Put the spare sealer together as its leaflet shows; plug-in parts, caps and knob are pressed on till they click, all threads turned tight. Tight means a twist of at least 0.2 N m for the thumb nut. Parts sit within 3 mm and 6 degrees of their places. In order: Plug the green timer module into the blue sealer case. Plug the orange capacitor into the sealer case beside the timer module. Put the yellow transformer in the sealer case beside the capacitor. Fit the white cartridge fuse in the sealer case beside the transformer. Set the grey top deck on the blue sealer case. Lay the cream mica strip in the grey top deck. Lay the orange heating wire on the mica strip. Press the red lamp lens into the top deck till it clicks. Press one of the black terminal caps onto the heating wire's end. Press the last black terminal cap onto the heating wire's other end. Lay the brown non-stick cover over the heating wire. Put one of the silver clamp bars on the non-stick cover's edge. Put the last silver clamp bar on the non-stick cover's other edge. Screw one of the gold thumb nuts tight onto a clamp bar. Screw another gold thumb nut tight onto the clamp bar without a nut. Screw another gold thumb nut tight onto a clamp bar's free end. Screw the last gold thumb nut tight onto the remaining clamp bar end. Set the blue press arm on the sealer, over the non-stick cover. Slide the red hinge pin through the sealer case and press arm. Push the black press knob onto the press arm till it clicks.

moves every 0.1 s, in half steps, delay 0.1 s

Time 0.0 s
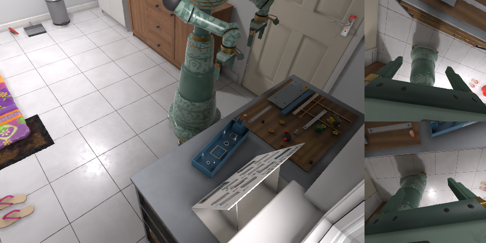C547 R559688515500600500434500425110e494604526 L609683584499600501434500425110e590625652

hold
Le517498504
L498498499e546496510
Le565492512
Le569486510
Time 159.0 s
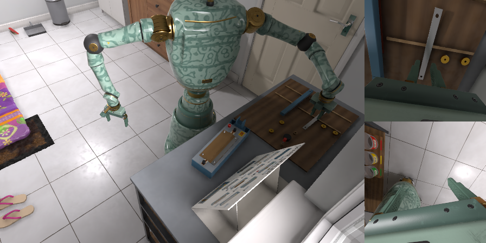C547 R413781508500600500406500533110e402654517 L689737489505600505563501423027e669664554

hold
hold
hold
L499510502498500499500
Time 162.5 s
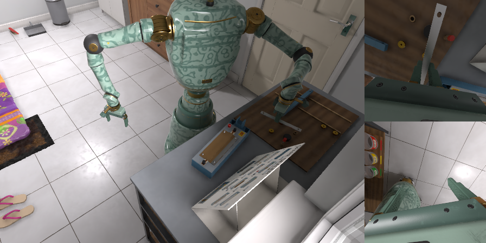C547 R413781508500600500406500533110e402654517 L623722466503600503433504426017e656671526

L421488474500562503500
L419488472500564503500
L418490474500564503500
L416492473500564503500e443514453
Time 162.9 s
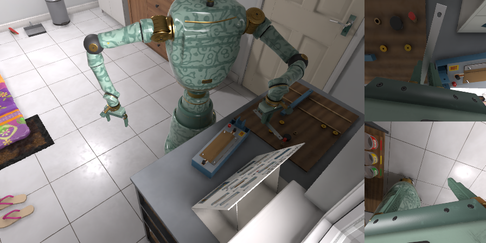C547 R413781508500600500406500533110e402654517 L605720460502600502406503466017e646673515

L413492470499564502500e434516454
L407494468499566502500e426514452
L403496467499564502500e420512452
L396498466497564503500e410512455
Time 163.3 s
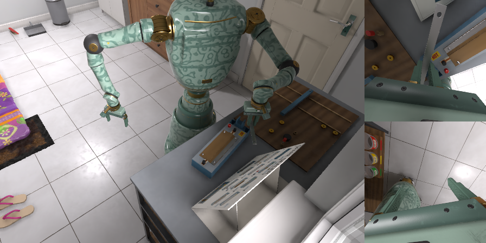C547 R413781508500600500406500533110e402654517 L586719453501600502401501515017e630676504

L390502464497562503500e401510460
L387510461499556502500e390508467
L388522463497542500500
L400534467496528502500
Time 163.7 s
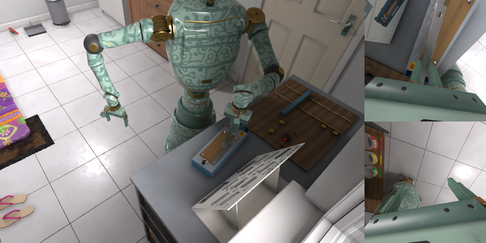C547 R413781508500600500406500533110e402654517 L562721445500600502417499556017e607677496

L434540479
L469538490
L490526497499500502500
L498510499
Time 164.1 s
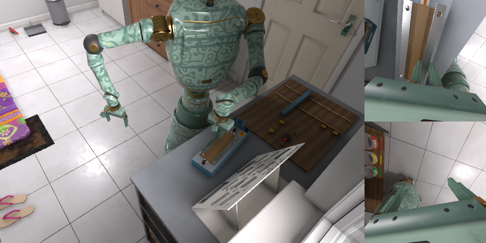C547 R413781508500600500406500533110e402654517 L550729441500600501422499563017e596679496

hold
hold
L500504503
L500508503497500500500
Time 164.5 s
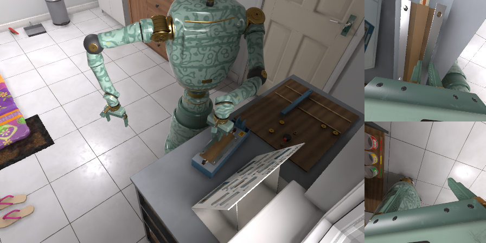C547 R413781508500600500406500533110e402654517 L550730441499600501422499563017e596679496

L499510502
L500508500
L500508500
L502510501
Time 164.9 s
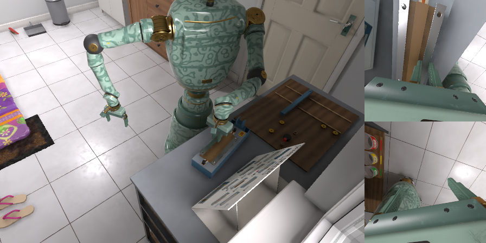C547 R413781508500600500406500533110e402654517 L550732441499600500422500563017e596680497

L500512503
L499514502
hold
hold
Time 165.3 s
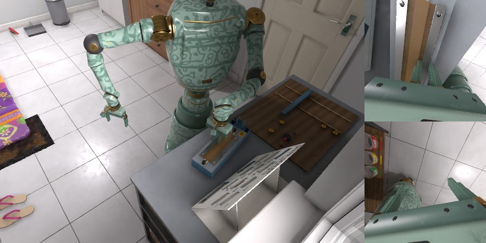C547 R413781508500600500406500533110e402654517 L550735441499600500422500563017e596681497

hold
hold
L502500501500500500510
L502500501500500500504
L503498500
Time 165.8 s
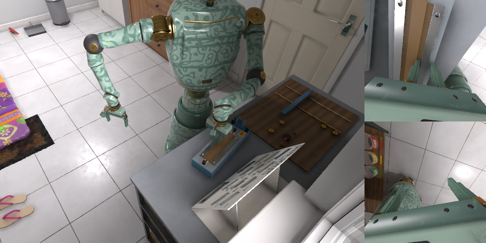C547 R413781508500600500406500533110e402654517 L549735441499600500422500563021e596681497

L500490500
L502480501
L515470507500498500500
L534464512500492500500
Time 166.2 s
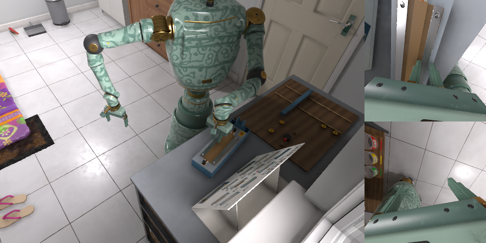C547 R413781508500600500406500533110e402654517 L551731442499600499422500562021e598680497

L559468520500478500500
L578476525502464501500
L588486531503452500500
L588492531503444500500
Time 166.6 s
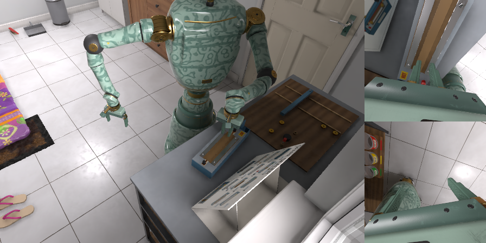C547 R413781508500600500406500533110e402654517 L566725447499600499409500542021e614681500

L585496531503438500500
L582498529503438500514e571500533
L580500529503438500500
L575504528502438501500
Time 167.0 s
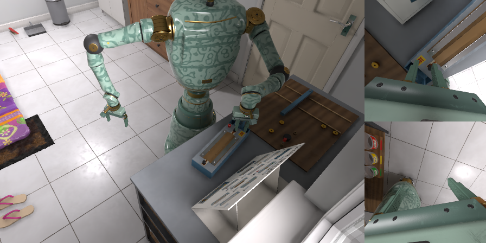C547 R413781508500600500406500533110e402654517 L583725453500600500400500498035e630681507

L575506528502438501500
L576506527503440500500
L576508527501438498500
L578512528501440498500e549498548
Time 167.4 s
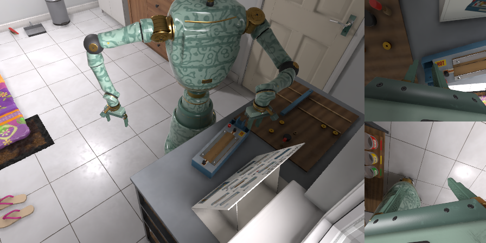C547 R413781508500600500406500533110e402654517 L599726459500600500412500453035e643679516

L584516530502440501500e549500553
L587520533502444501500e548498558
L588526531501454498500
L581532528501464498500
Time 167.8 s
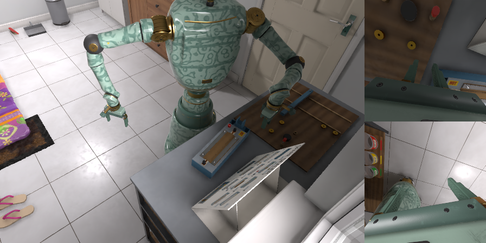C547 R413781508500600500406500533110e402654517 L618731466500600501438501421035e653679528

L559534520500480500500
L534532512500494500500
L515520507
hold
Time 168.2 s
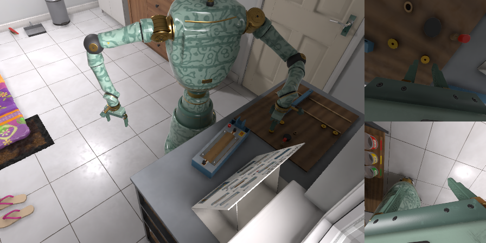C547 R413781508500600500406500533110e402654517 L627737469500600501446501416035e656680534

hold
hold
L500510497
L500522497
